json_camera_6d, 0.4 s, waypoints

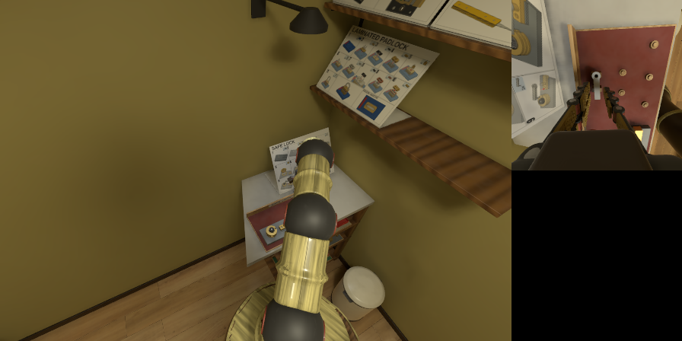R 246 140 1280, 0 70 71, 45 64 -63, 28. Base. Camera 1085, 0 -70 -71
{"arm": {"position": [0.246, 0.140, 1.280], "rotation": [0.895, -0.318, 0.313, 0.446, 0.639, -0.626], "gripper": 0.028}, "base": [0.000, 0.000, 0.000]}

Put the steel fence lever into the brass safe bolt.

{"arm": {"position": [0.246, 0.154, 1.294], "rotation": [0.893, -0.319, 0.317, 0.449, 0.640, -0.623], "gripper": 0.028}, "base": [0.000, 0.000, 0.001]}
